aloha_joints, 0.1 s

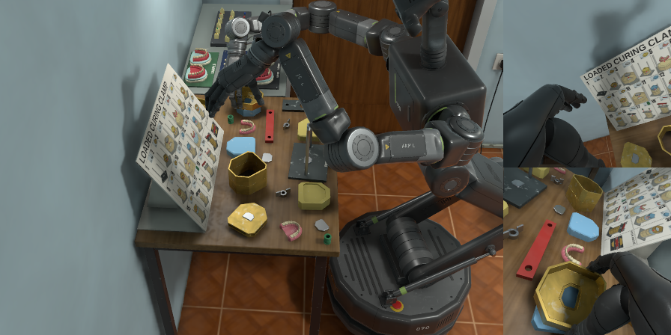R joints 82 62 -67 78 115 -76 -52, 530 -335 50, -11 8 -99, 41 91 3, 88, tips 15 -5 125, 23 97 125, 6 98 125, -10 41 57, -22 40 52. L joints 114 17 -48 69 55 -112 37, 596 127 385, -1 0 -100, -100 0 1, 96, tips 15 12 123, 21 -106 124, 4 -106 125, -13 -107 122, -28 -104 102. Torso joints 183. Base. Camera 698 1188 1219, -9 -71 -70, -99 15 -3
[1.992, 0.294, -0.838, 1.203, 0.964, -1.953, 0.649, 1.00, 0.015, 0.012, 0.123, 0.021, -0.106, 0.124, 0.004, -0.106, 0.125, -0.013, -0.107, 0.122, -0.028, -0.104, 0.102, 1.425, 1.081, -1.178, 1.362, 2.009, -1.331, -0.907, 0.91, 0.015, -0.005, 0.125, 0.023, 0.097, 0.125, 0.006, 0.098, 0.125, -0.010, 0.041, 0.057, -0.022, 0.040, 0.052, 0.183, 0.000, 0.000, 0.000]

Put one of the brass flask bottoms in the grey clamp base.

[1.991, 0.297, -0.837, 1.208, 0.966, -1.954, 0.651, 1.00, 0.015, 0.012, 0.123, 0.021, -0.106, 0.124, 0.004, -0.106, 0.125, -0.013, -0.107, 0.122, -0.028, -0.104, 0.102, 1.466, 1.091, -1.162, 1.430, 2.003, -1.354, -0.821, 0.76, 0.016, 0.032, 0.126, 0.023, 0.073, 0.126, 0.006, 0.075, 0.123, -0.010, 0.041, 0.057, -0.021, 0.040, 0.052, 0.183, 0.000, 0.000, 0.000]
